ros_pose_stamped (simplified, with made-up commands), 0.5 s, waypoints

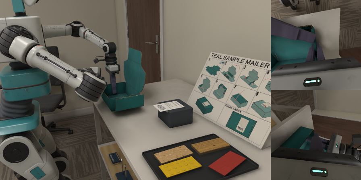R 422 88 86, 50 75 -42, 22 36 91, 0. L 477 96 27, 1 0 -100, 2 100 0, 9. Base. Camera 146 -1129 462, 34 88 -33, 93 -37 -5
right_pose: {position: {x: 0.4220, y: 0.0884, z: 0.0857}, orientation: {x: 0.237, y: 0.809, z: 0.513, w: 0.160}}
right_gripper: {position: 0.0000}
left_pose: {position: {x: 0.4770, y: 0.0956, z: 0.0274}, orientation: {x: 0.010, y: 1.000, z: -0.001, w: 0.006}}
left_gripper: {position: 0.0092}
base: {forward: 0.0000, left: 0.0000, turn_left: 0.000}

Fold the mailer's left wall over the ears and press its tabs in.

right_pose: {position: {x: 0.4194, y: 0.0837, z: 0.0522}, orientation: {x: 0.253, y: 0.829, z: 0.478, w: 0.142}}
left_pose: {position: {x: 0.4767, y: 0.0955, z: 0.0247}, orientation: {x: 0.008, y: 1.000, z: -0.002, w: 0.004}}
left_gripper: {position: 0.0120}
base: {forward: 0.0000, left: 0.0003, turn_left: 0.001}
